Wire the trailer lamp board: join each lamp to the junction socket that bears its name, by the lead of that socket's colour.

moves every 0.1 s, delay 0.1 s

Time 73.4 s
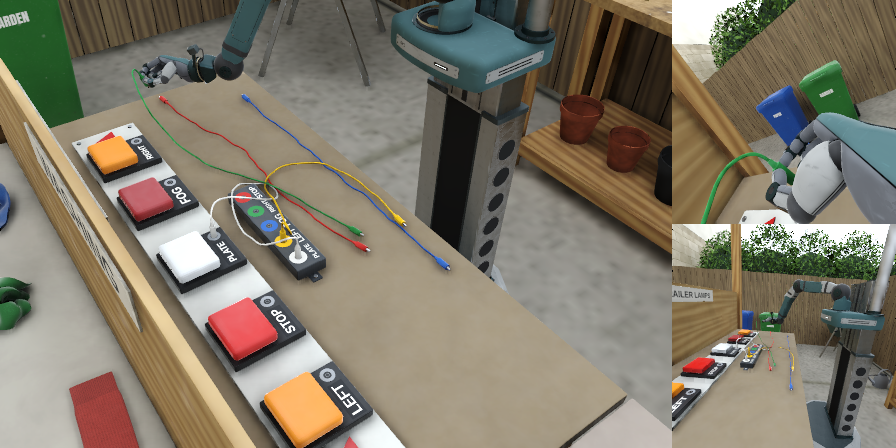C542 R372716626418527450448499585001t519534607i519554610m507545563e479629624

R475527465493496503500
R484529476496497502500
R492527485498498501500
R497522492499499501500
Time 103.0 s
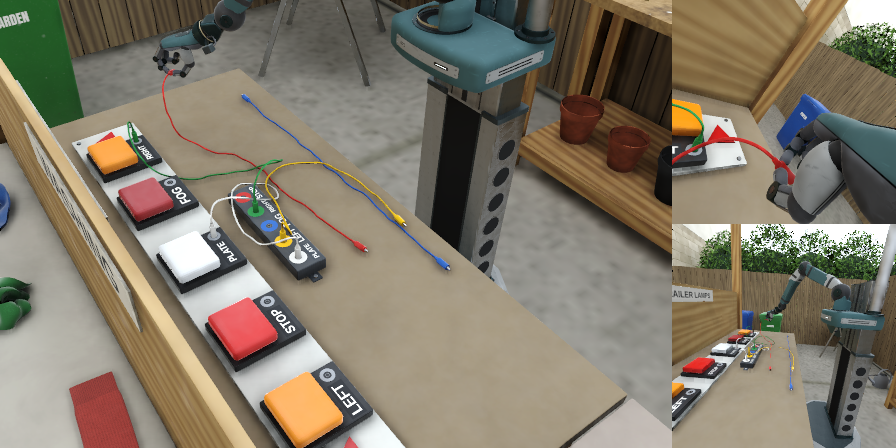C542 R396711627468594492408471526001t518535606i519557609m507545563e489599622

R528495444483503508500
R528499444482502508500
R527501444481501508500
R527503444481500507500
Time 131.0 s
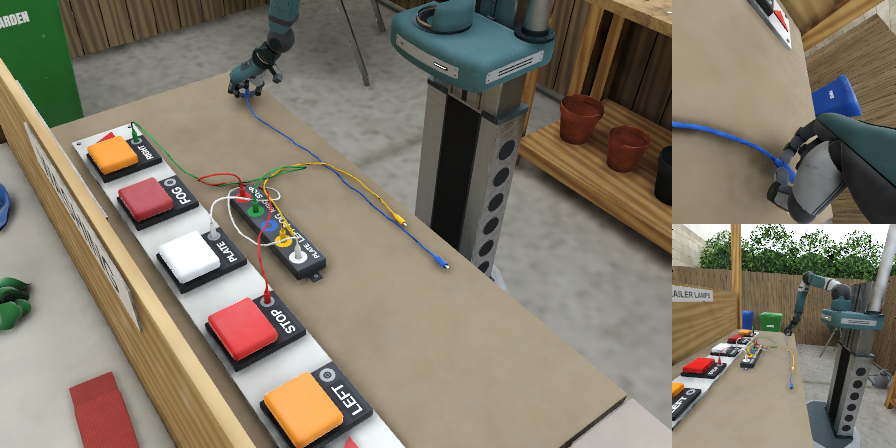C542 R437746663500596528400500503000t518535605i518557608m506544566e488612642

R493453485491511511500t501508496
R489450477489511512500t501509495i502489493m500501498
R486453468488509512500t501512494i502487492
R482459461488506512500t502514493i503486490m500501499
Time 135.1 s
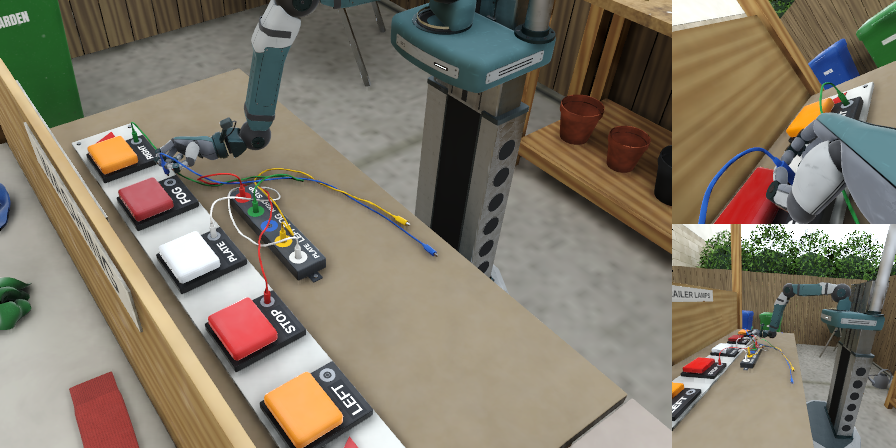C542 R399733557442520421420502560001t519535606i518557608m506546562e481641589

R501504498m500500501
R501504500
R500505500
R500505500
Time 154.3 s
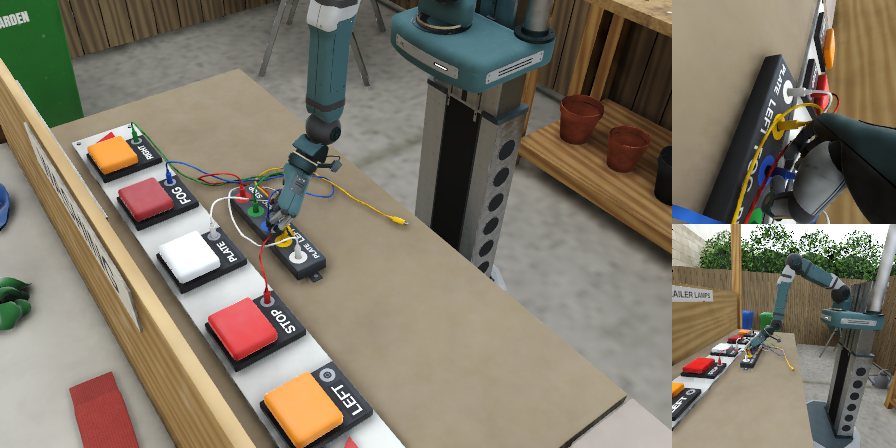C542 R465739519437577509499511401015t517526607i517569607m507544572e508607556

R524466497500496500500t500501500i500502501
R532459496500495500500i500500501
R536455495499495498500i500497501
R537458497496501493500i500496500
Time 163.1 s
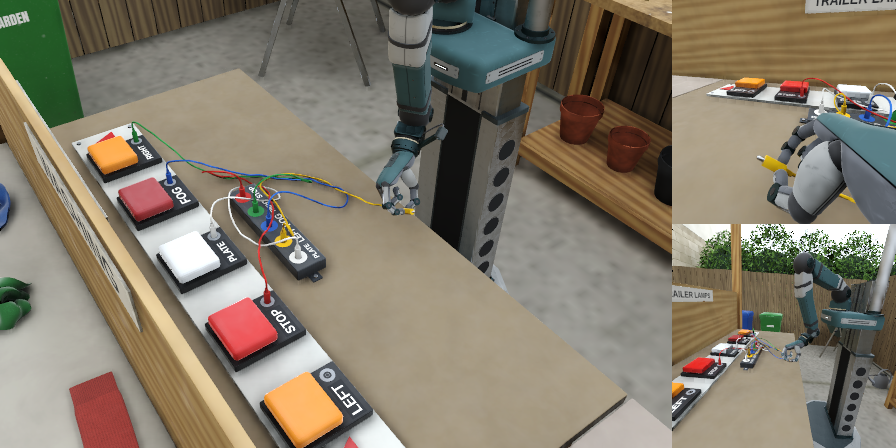C542 R539733516531577444415495447001t517534607i521556609m507546562e536613536

R515485440501487508500t503517490i502484488
R513487439501487509500t503519489i503482487
R510489439501487511500t502521488i504481486
R507489438501487513500t502522486i505479484
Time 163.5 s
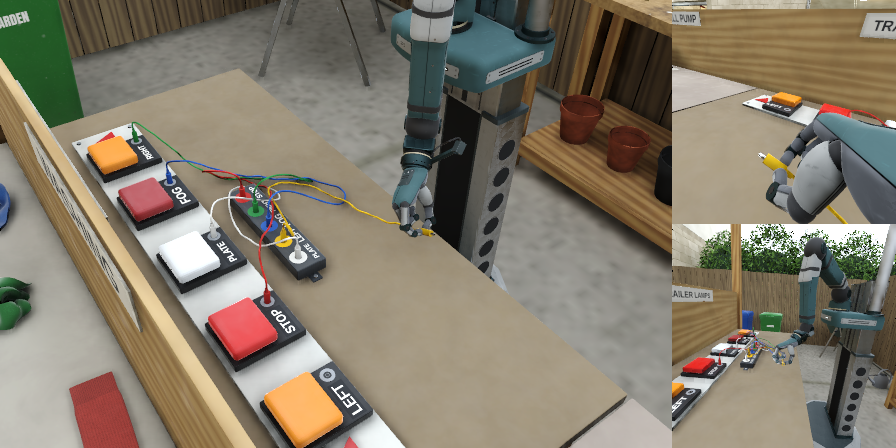C542 R545727491532582452429487431001t519534607i519556608m507546562e547601539

R504490438501487515500i505479483
R500491439501486517500
R497492440500486519500
R494492441500486520500
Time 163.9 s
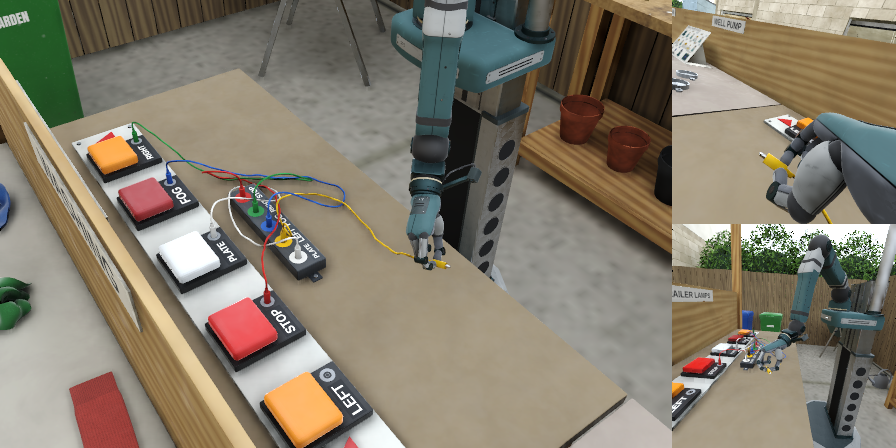C542 R547723464522588459449475418001t518535607i519556609m507546562e551601538

R491494444500486521500
R488495448500487522500
R485496455500487522500
R483497461501488523500
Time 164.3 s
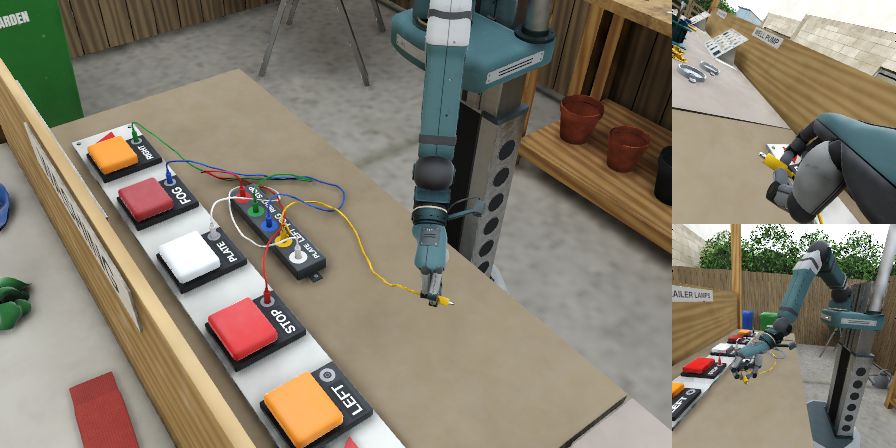C542 R544720440503592462477463410001t518535607i519556609m507546562e552608534

R480498467501488523500
R477498471500489523500
R474498478500490523500
R472499484501490524500
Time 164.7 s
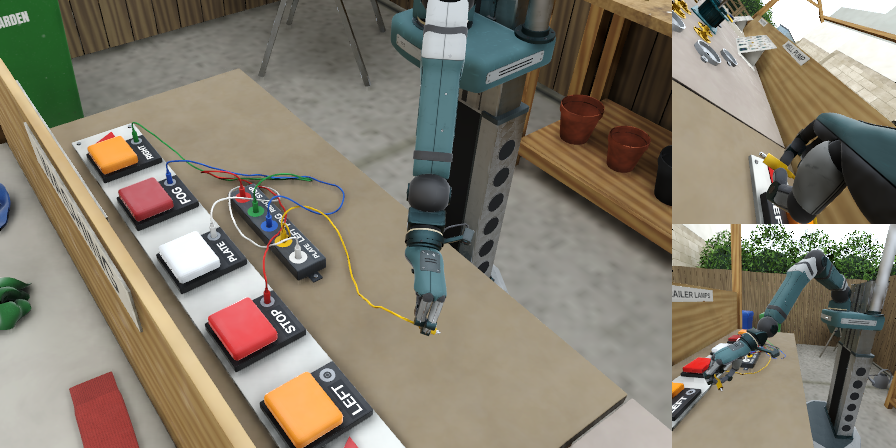C542 R535718424478590461507462408001t518535607i519556609m507546562e550618531

R470499489501491524500
R468499494502491524500
R465500498502492524500
R464501501503492524500
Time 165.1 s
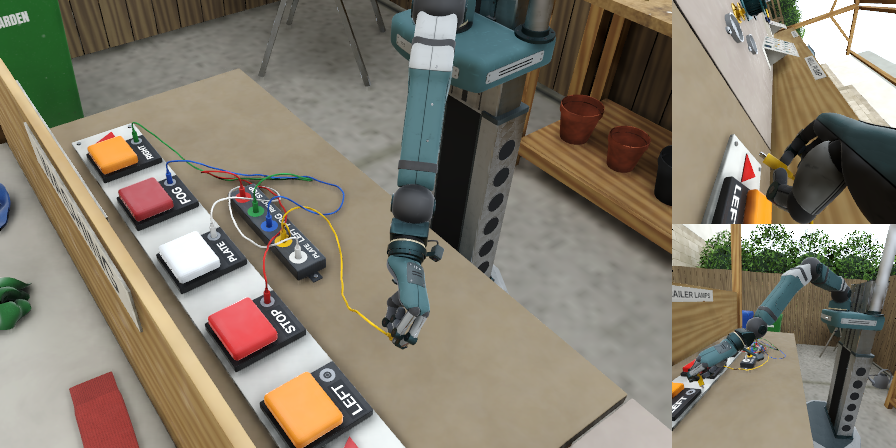C542 R522717419454578458532471410001t518535607i519556609m507546562e546624530

R463505504503493524500
R463509504503493524500
R466516504503494522500
R473521503503495518500
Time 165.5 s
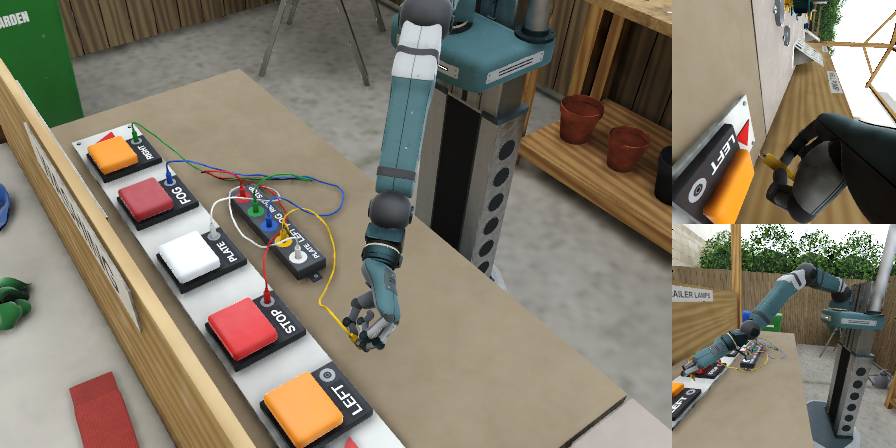C542 R505719419434559455549489414001t518535607i519556609m507546562e541629531

R482524502502497512500
R489523501501499506500
R495518501501499503500
R498511501
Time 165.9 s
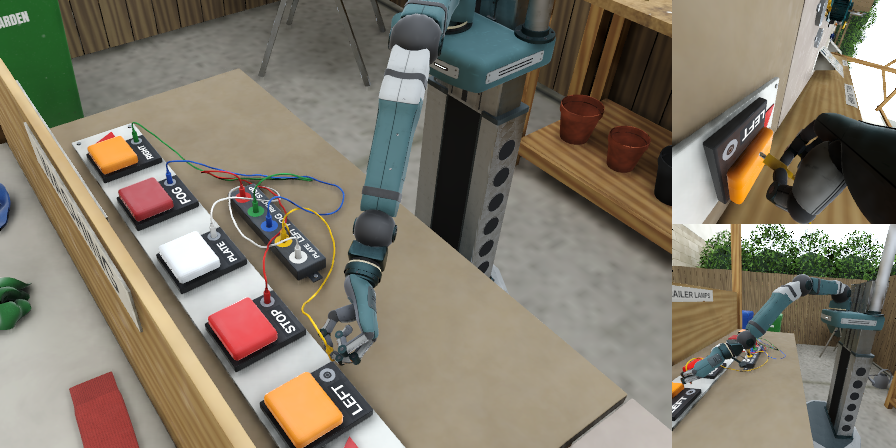C542 R497728419425547453554502416001t518535607i519556609m507546562e538641531

R500505501
hold
hold
hold
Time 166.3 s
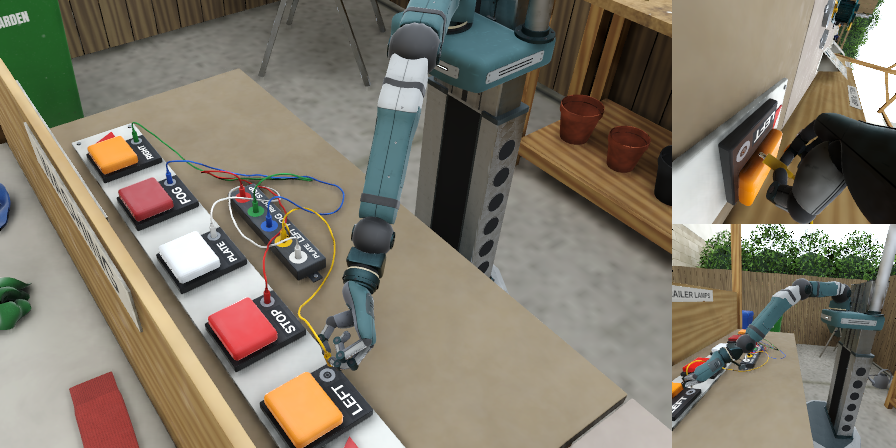C542 R496731420425547453554503416001t518535607i519556609m507546562e538644531

hold
R499500500499500502500
R498501499498499503500
R498503499497499505500
R498503500497498505500
R498505500498499505500
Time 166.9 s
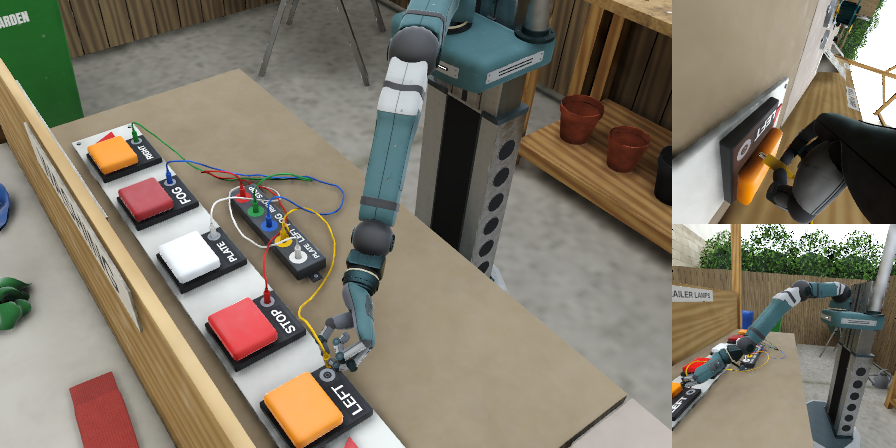C542 R495731419424542451555503417001t518535607i519556609m507546562e538646531

R498506500499499503500
R499505500
R500505500500500501500
R500504500
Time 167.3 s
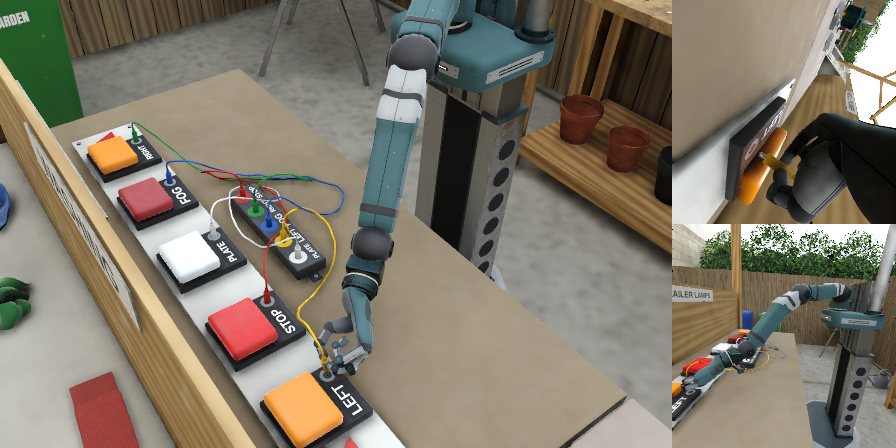C542 R495734419423538449556504417001t518535607i519556609m507546562e537650531

R500504500
R500504500
R500504500
R500503500
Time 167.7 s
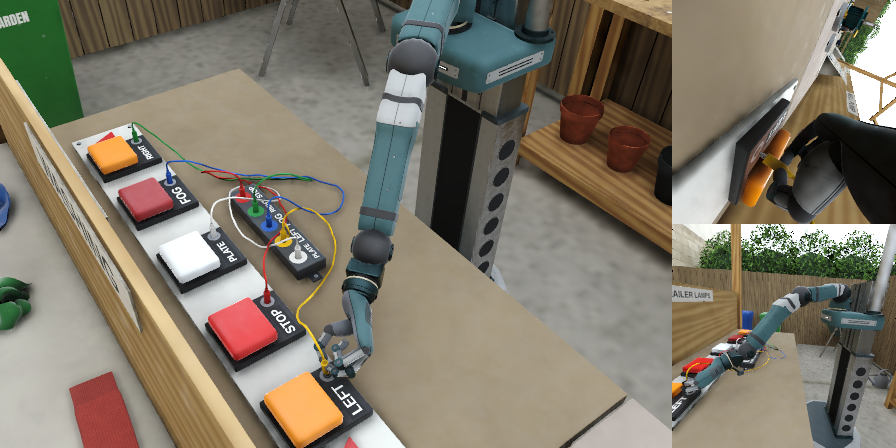C542 R495735419422537449556505418001t518535607i519556609m507546562e538652532

R500503500
R501502501
R502501502
R502501502500500500500t502521487i505478482
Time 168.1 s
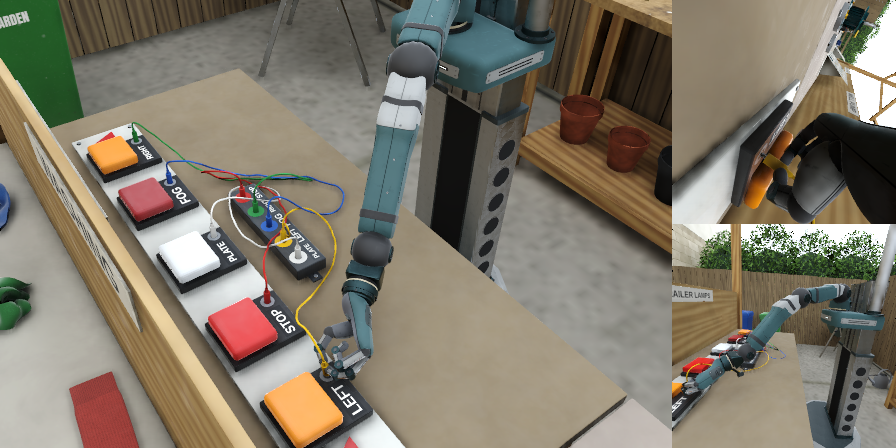C542 R495737419422537449556505418001t518535607i519556609m507546562e538654532

R502501502
R502503503
R501505503
R500507503
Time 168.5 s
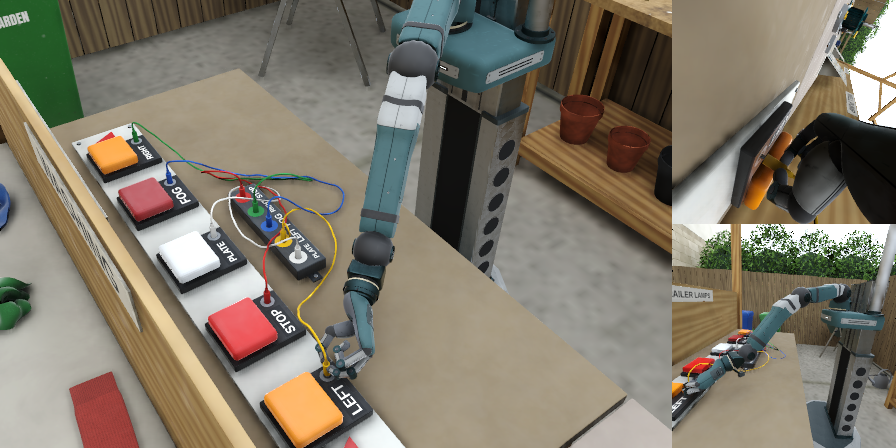C542 R495737420422537449557504418001t518535607i519556609m507546562e538653532

R500509502
R500511502
R500512503
R500512503
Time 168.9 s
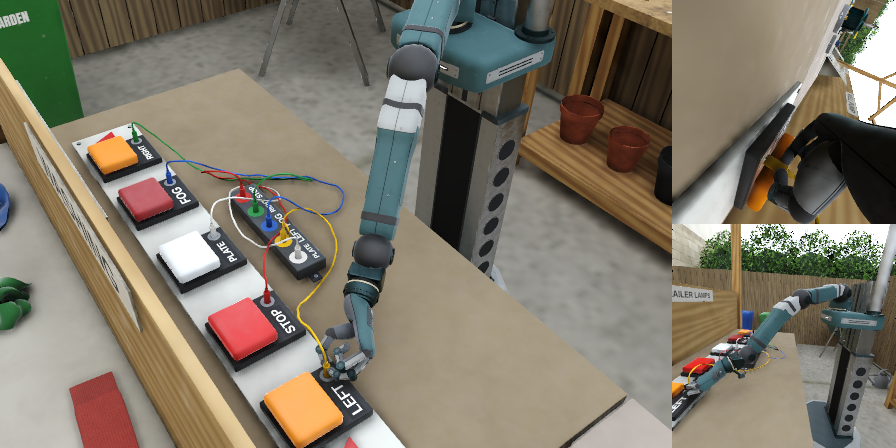C542 R495738420422537449556504418001t517535607i518556609m507546562e538656532

R500515503
Rt504522486i505478484
hold
hold
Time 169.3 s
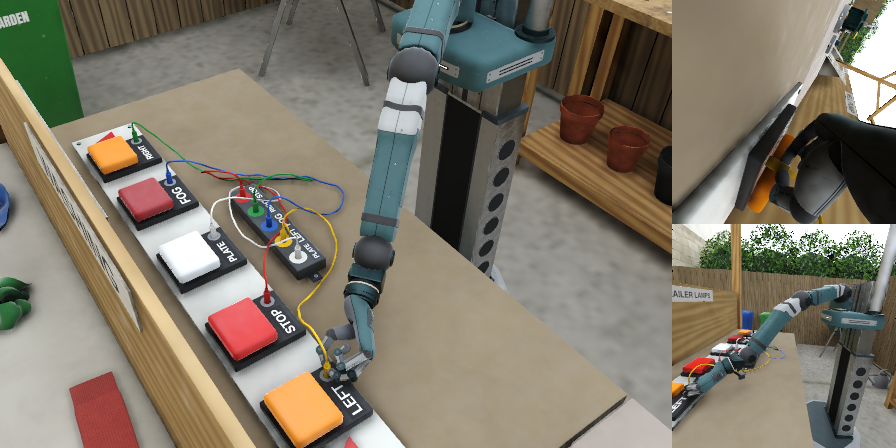C542 R496739420422536448556503418001t515535606i518556609m507546562e538657532

R500505501
R500498501
R500497500
hold
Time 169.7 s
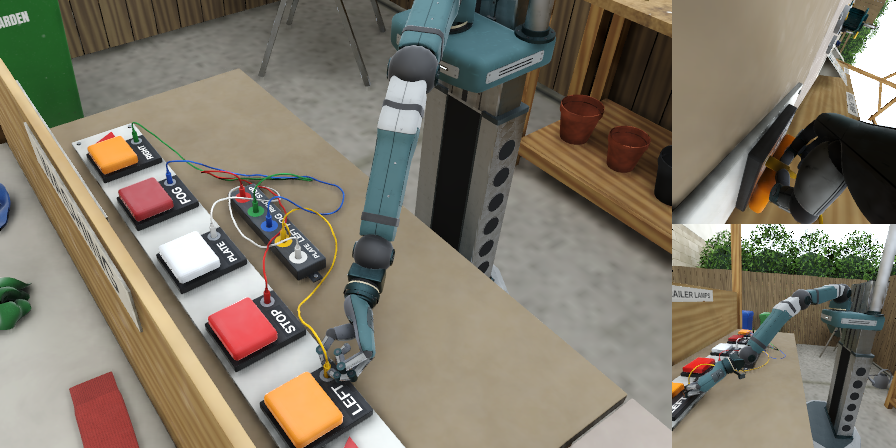C542 R496739420423537449556504418000t516536606i518556609m507546562e538655532

R499502501
R499506502
R499507502
hold
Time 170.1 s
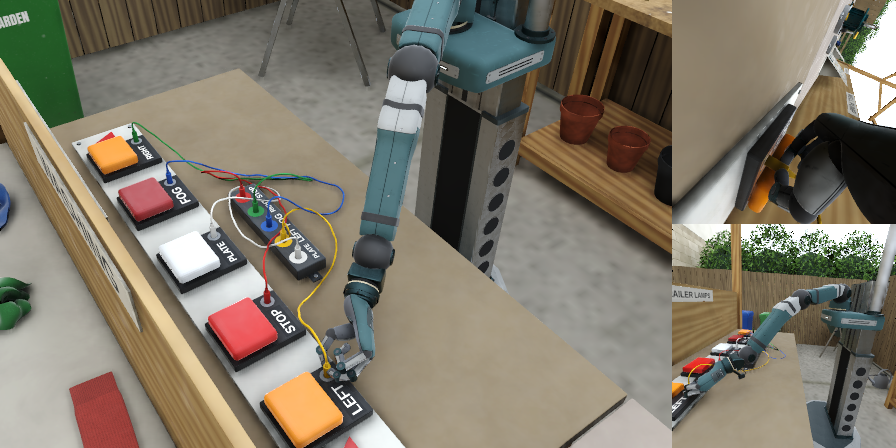C542 R496739420422537449557504418000t516535607i518556609m507546562e538656532

hold
R500505502t502512494i503488493
R500504502t501500500i500499500
Rt500498500i500502500
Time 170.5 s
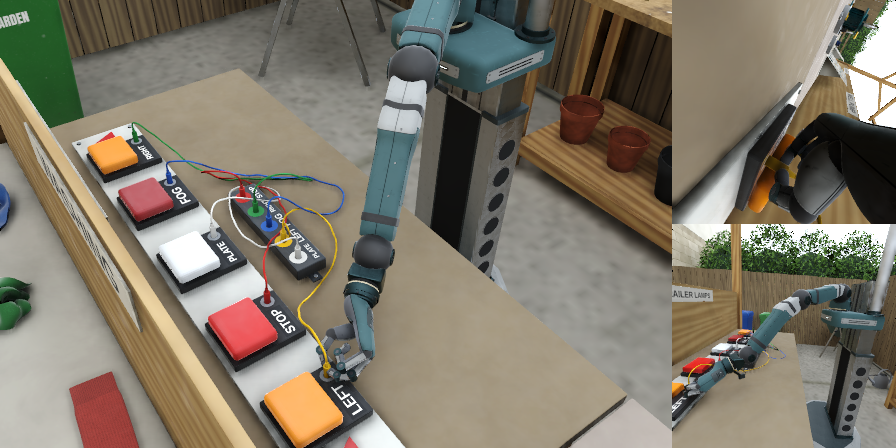C542 R496739420422537449557504418001t516535607i518556609m507546562e538656532

R500502501t501495501i500504499
R505497504500499500500t500489500i499511499m500499503
R513491509t500487500i499514498m500498507
R523486515500497500500t500494500i499510499m500498507
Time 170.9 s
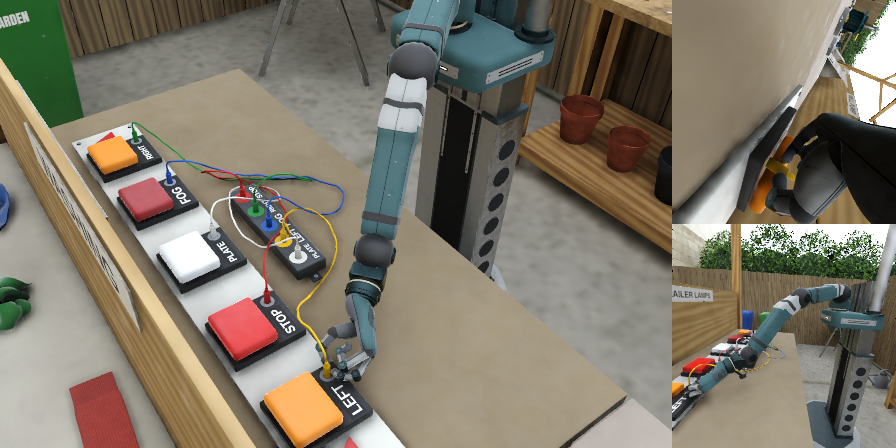C542 R497739421423537448557504418012t516528607i518564609m507545564e538654532

R530483520500497500500i499503499m499499507
R537479525500496500500t501501500i500499500m499500505
R541475528500495500500m500500504
R541469529500495500500
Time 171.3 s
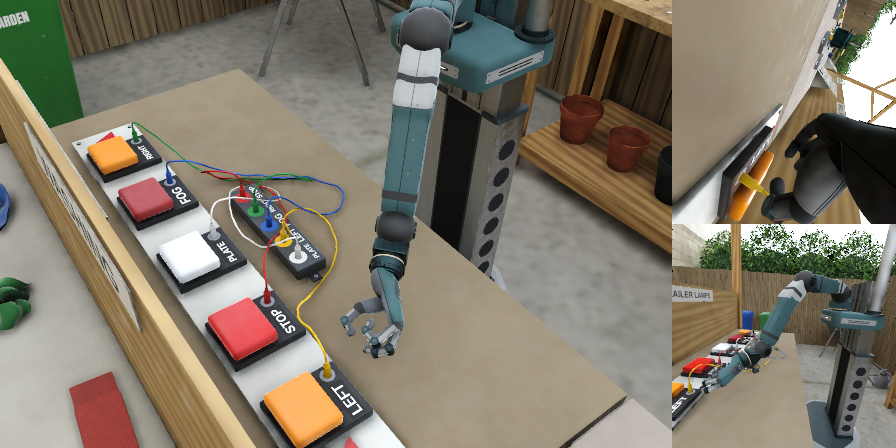C542 R511731431426537444562504421018t517524607i517570608m506543572e542636530

R538464529500495500500
R535463532500495500500
R534466536500495500500
R532468539500495500500
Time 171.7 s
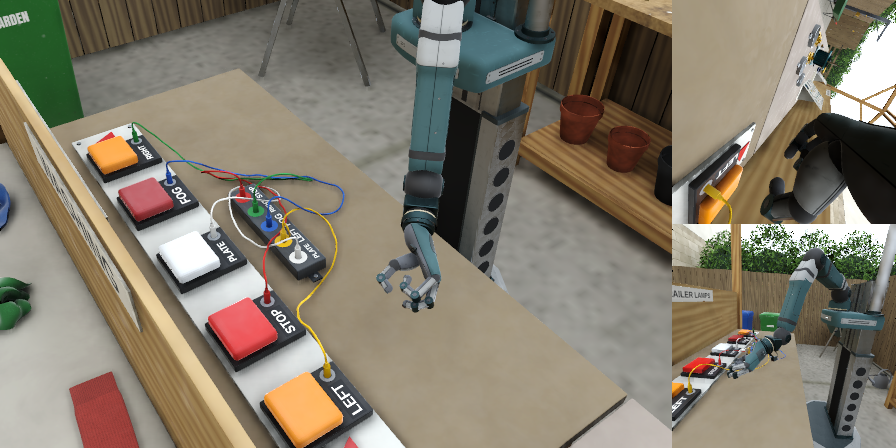C542 R528716444430537439567504426018t517524607i517570608m507543574e549614533

R532470541500495500500
R532471541500495500500
R531472541500495500500
R529476537500495500500
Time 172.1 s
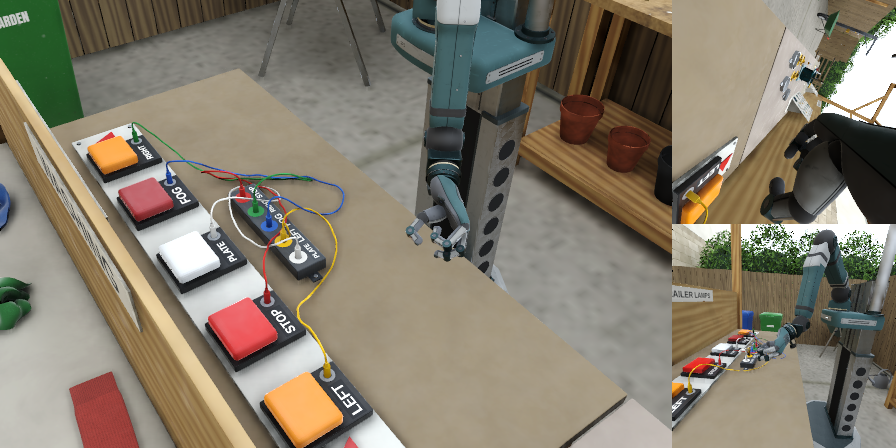C542 R542703462435537434573504431018t517524607i517570608m507543574e556596540

R525482531500495500500
R521489524500496500500
R517494518500496500500
R512498513
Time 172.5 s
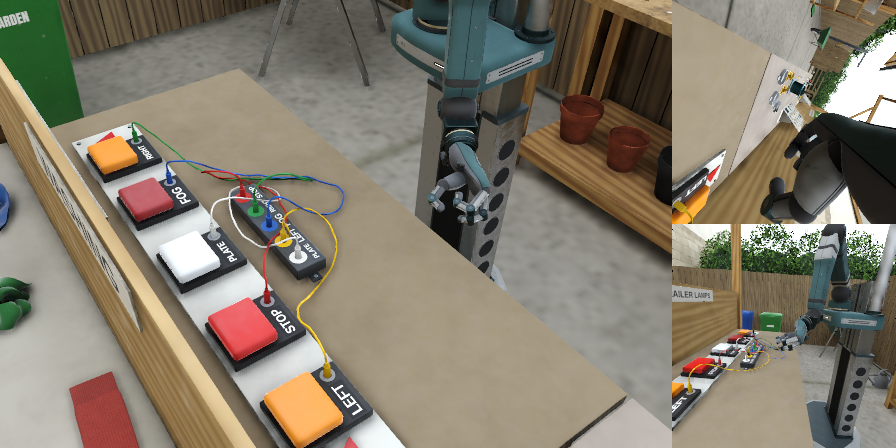C542 R552696474440537429577504436018t517524607i517570608m507543574e561586547

R508499508500498500500
R504500504
hold
hold
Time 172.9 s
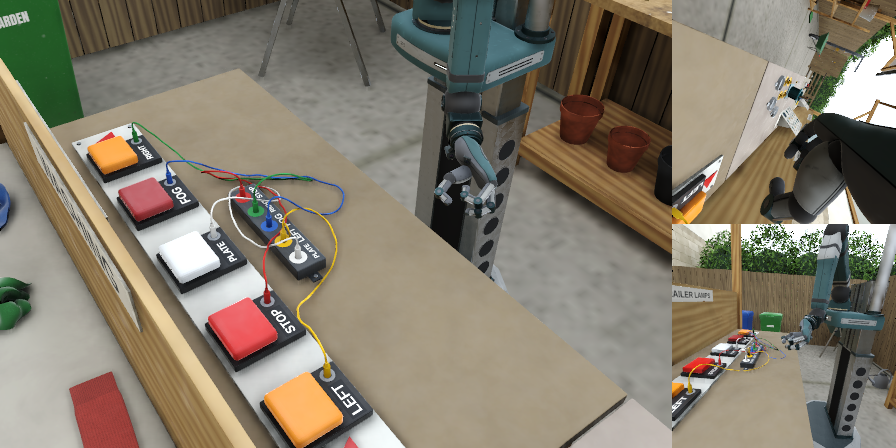C542 R555696477441537428578504438018t517524607i517570608m507543574e563585548

hold
hold
hold
R500500500
